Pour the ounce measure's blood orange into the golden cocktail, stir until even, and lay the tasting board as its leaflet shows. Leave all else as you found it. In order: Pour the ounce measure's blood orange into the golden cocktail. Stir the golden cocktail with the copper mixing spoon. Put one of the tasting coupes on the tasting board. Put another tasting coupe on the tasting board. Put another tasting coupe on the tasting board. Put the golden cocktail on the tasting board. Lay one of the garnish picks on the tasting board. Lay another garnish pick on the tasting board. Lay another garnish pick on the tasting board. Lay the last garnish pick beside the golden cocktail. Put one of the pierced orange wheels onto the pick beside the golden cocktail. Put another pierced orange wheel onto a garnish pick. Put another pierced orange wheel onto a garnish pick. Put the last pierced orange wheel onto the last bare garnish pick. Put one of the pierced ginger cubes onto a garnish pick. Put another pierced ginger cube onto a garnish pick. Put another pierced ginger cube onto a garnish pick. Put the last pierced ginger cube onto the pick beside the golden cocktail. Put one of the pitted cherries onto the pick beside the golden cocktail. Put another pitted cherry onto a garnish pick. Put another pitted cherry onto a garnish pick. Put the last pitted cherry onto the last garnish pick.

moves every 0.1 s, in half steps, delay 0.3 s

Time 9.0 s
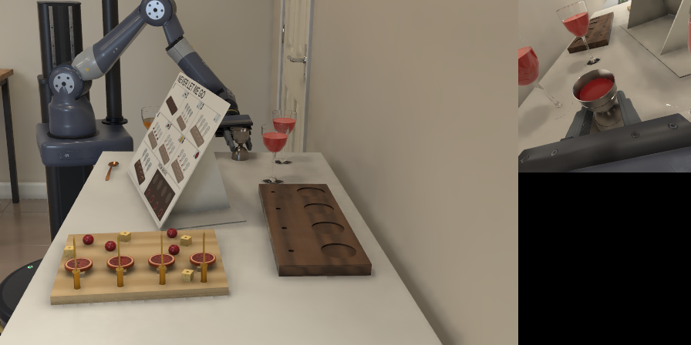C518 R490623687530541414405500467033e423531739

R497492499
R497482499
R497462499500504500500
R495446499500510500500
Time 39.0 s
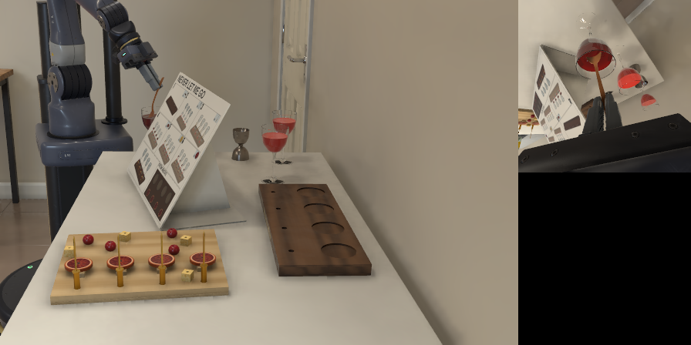C518 R431582681555580477538500592007e346497748

R513498518
R500498523
R486500520
R476500507
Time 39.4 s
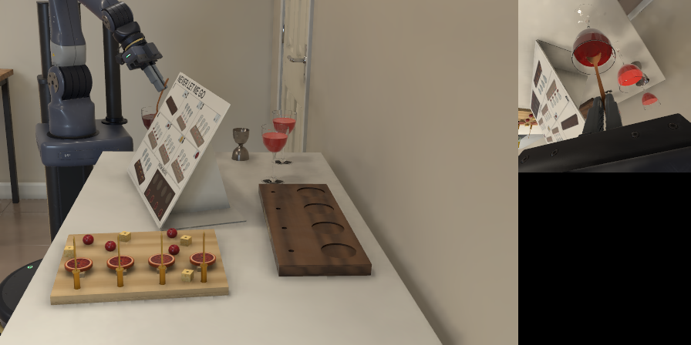C518 R435582681555580477538500592007e347497746

R475498494
R484500481
R497500476
R511500480
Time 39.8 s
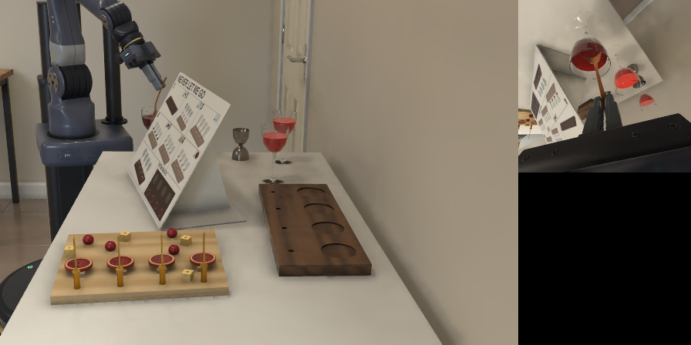C518 R431582683555580477538500592007e345498749

R523500491
R522498506
R513500518
R500498523
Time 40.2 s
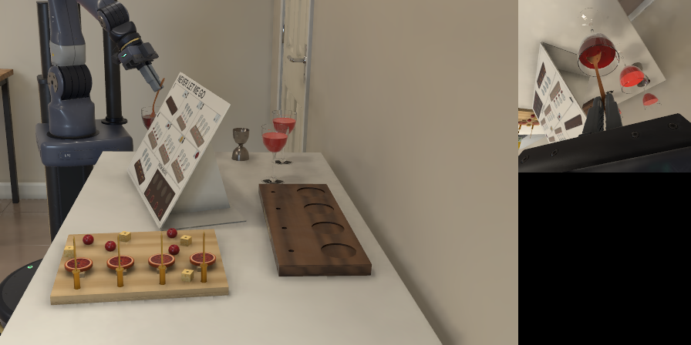C518 R433582680555580477538500592007e348497746

R486498520
R476500507
R475500494
R484500481
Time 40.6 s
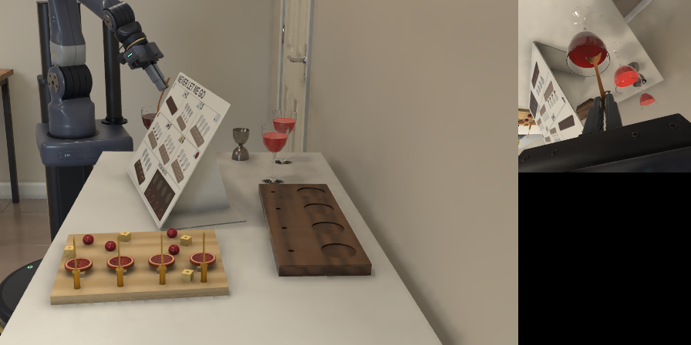C518 R434582684555580477538500592007e346497748

R497500476
R512500481
R523500491
R522498506
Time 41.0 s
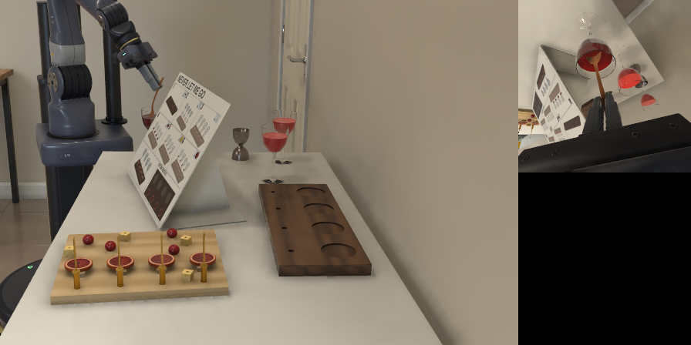C518 R431582681555580477538500592007e346497748

R513498518
R498498524
R486500520
R481500504
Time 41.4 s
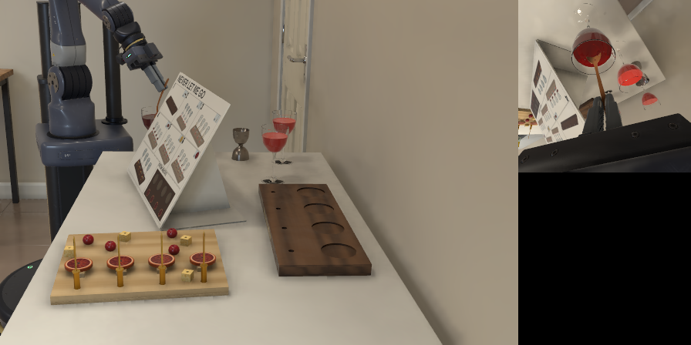C518 R435582681555580477538500592007e348497746

R484498489
R493500488
R502498492
R504488495
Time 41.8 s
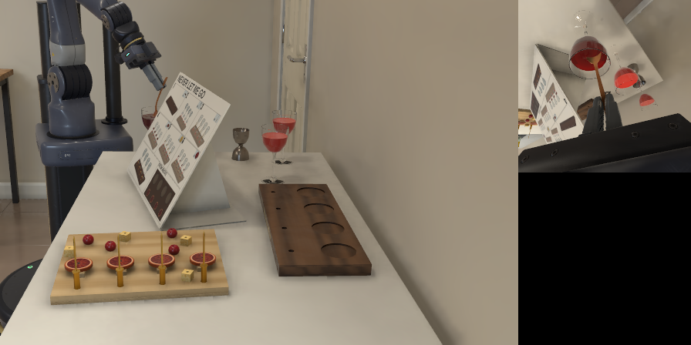C518 R432582683555580477538500592007e345497748

R502474499
R500462500
R498458501
R500454500
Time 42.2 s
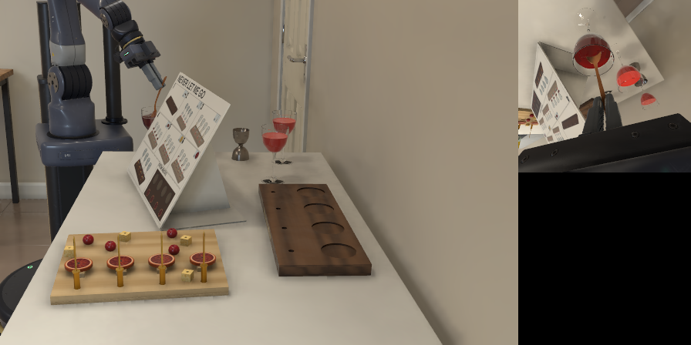C518 R433579682555580477538500592007e345497748

R500454500
R499464498
R499474498
R498486501
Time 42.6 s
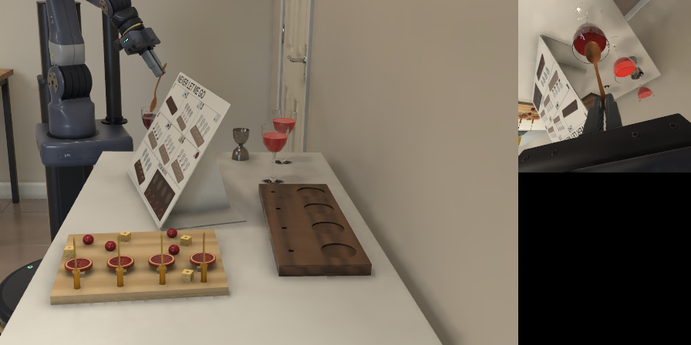C518 R433570682555580477538500592007e343498751

R498494501
hold
R499500498
R499498498
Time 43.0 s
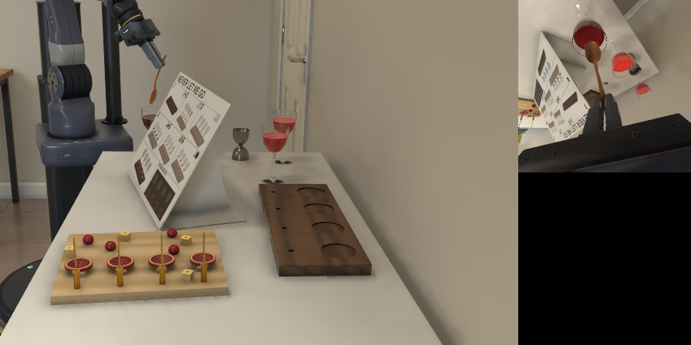C518 R433566682555580477538500592007e342498752

R497488495
R493478488501502502500
R484486472503504505500
R473502453505508509500
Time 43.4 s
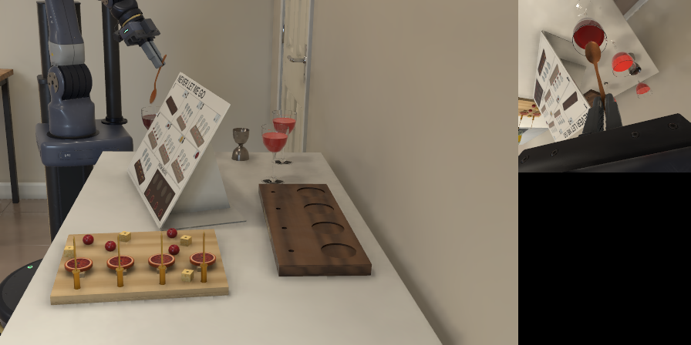C518 R433565681555580477538500592007e342498752

R465522441508518518500
R461542437514526527500
R458556437518532531500
R456564438522536533500
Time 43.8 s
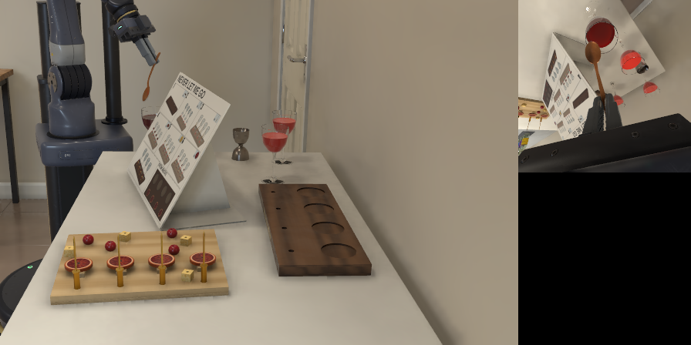C518 R428565673547585477545499589007e346497748

R457568442526536536500
R460570447528536535500
R462572451530538531500
R464574454532538527500
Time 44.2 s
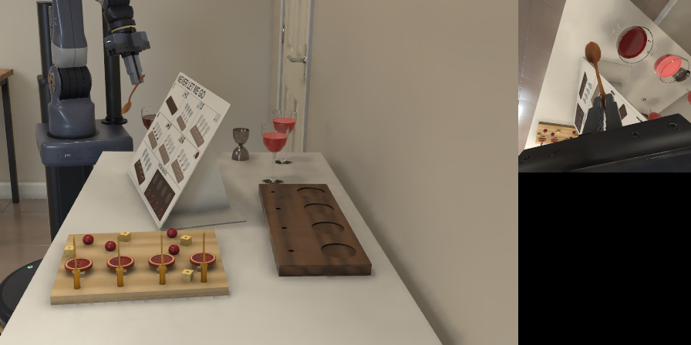C518 R418579660520597484566499575007e358498733

R467576459534536526500
R469576463535536524500
R472578468537536520500
R475580473538536517500
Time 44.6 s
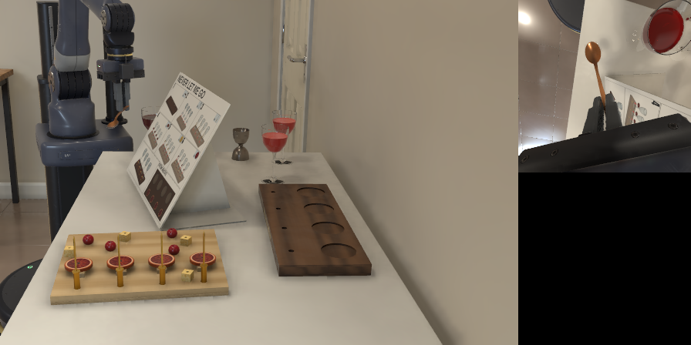C518 R411595650496600507585500553007e371504712

R481578479539534514500
R484574484537532511500
R488566488530528508500
R494558494524522505500
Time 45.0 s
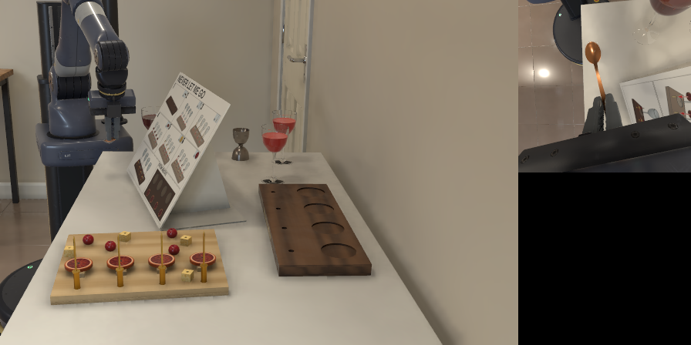C518 R406612643489592537596500528007e378519689

R496552498515514503500
R497546499509508499500
R498534501504504500500
R498522501
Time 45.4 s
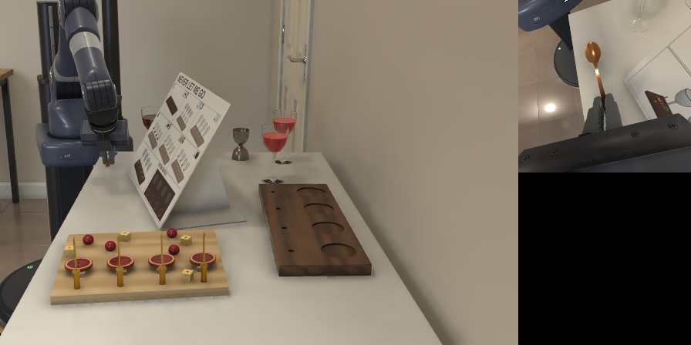C518 R404625641493583555599501512007e380533675

R498510501
R498502501
hold
hold
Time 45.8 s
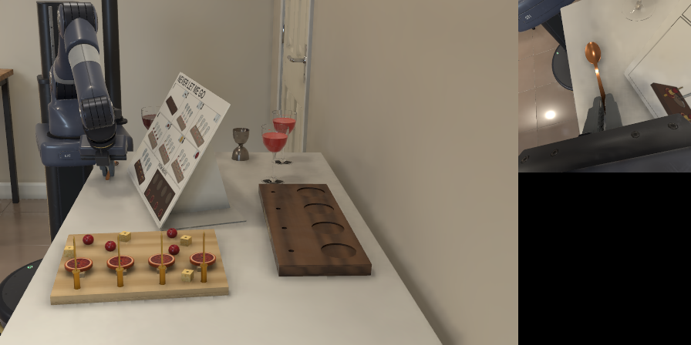C518 R404631641494582557599500510007e380536673

R498500501500500500517
R498498501
R498488501
R498474501
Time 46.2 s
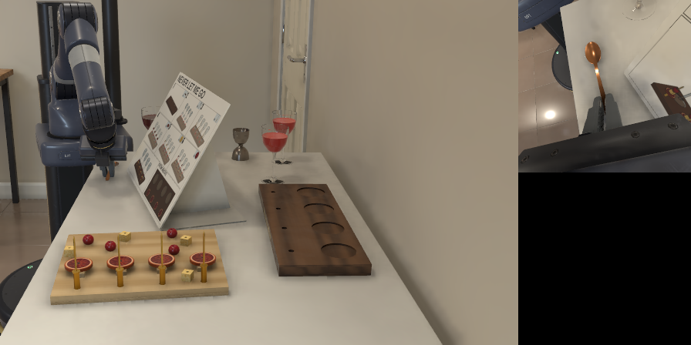C518 R404631641494582557599500510011e380537673

R499458503
R499450503
R498458501
R498472501
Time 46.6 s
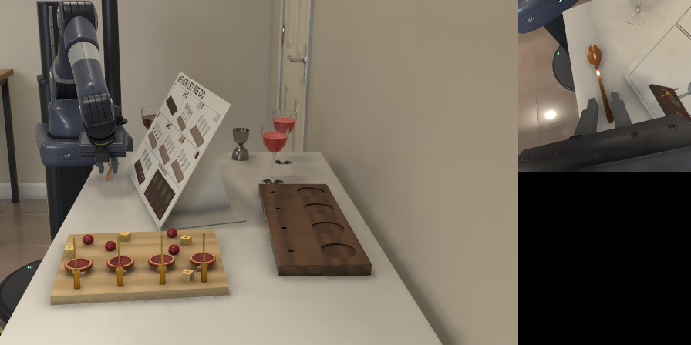C518 R404626641494582557599500510024e380534674

R498486501
hold
hold
hold
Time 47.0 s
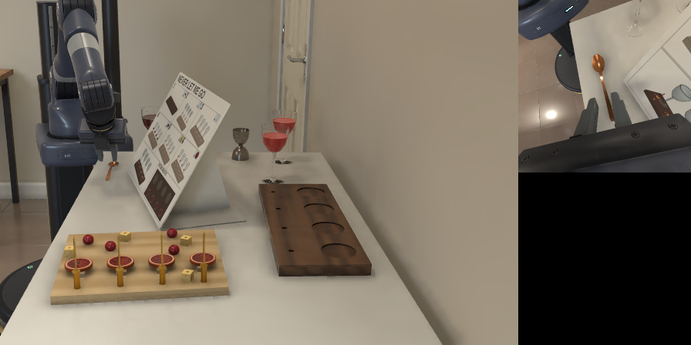C518 R404620641494582557599500510024e379531676

hold
hold
R498498504
hold
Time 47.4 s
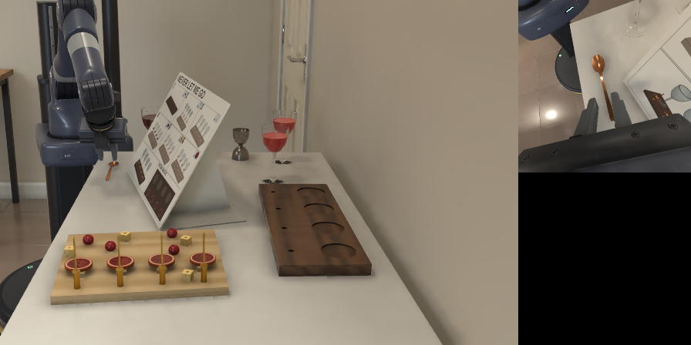C518 R404620641494582557599500510024e379532676

hold
hold
R496488505499500498540
R493472511497500499540
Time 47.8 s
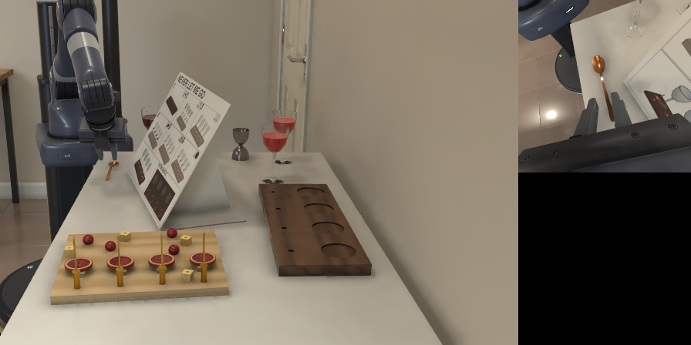C518 R404619642494582557599500510024e379531676

R492452521493500500540
R495436531487498498540
R508426544479496496540
R521424555470494497535
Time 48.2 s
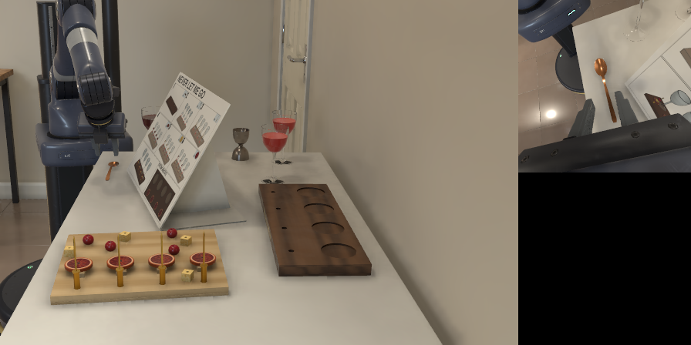C518 R403614644494583555599500510044e377526680

R538430564465492495500
R550438568462492495500
R560446571463494492500
R565454571463494492500
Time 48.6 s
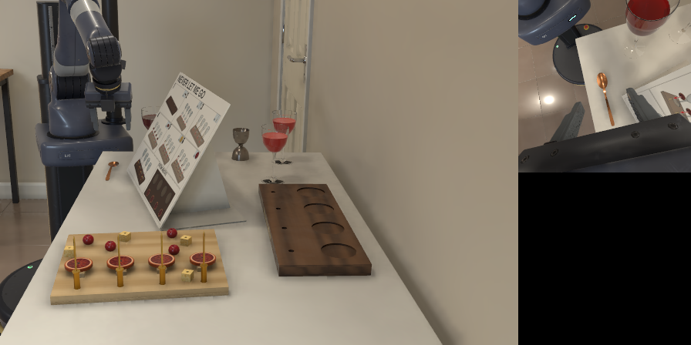C518 R408599655495593536599500514080e374510701

R572462571463492492500
R576468569463492492500
R578472570462492490500
R576478566463494489500
